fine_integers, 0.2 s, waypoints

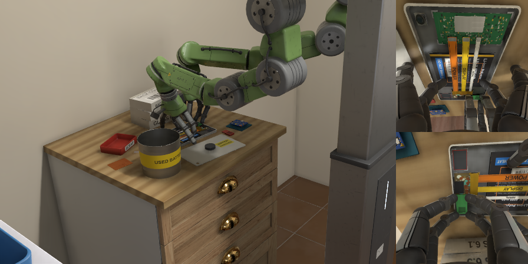R 531 35 917, 0 -4 -100, 13 99 -4, 11, tips 19 -14 145, 18 13 146, -18 14 146, -18 -14 146. L 508 133 913, -2 -27 -96, 99 -13 2, 126, tips 19 90 138, 18 -90 139, -18 -37 147, -18 45 148. Base. Camera -632 1231 1628, 63 -65 -41, -74 -67 -6
53080,3528,91678,2120,31316,-573,1147,1877,-1449,14535,1842,1298,14583,-1842,1387,14605,-1842,-1360,14598,50751,13330,91312,22112,19320,-2890,12610,1862,8963,13813,1842,-8973,13904,-1842,-3679,14697,-1842,4458,14838,0,0,0

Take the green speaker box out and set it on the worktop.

53146,3555,90196,2171,31322,-461,0,1878,307,13782,1842,-1255,13285,-1842,-1187,13300,-1842,1207,13296,50533,13198,89205,22233,19441,-2762,12610,1863,8960,13815,1842,-8957,13930,-1842,-3026,14920,-1842,4374,14924,5,-7,1
